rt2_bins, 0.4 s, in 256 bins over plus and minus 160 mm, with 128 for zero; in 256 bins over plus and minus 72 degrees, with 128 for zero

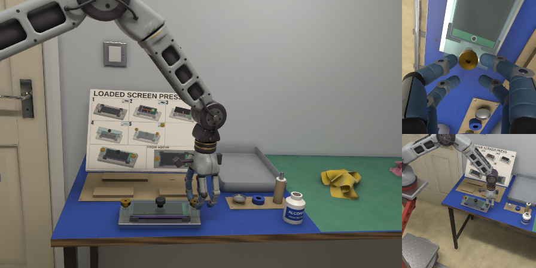R 390 -623 58, -1 0 -100, 95 31 0, 31, tips 18 -23 147, 18 23 146, -18 22 146, -18 -23 146. Base. Camera -488 -453 540, 94 -17 -31, -15 -99 8

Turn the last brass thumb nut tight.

0 136 136 128 128 127 214 193 128 128 128 128 128 128 128 128 128 128 128 128 128 128 128
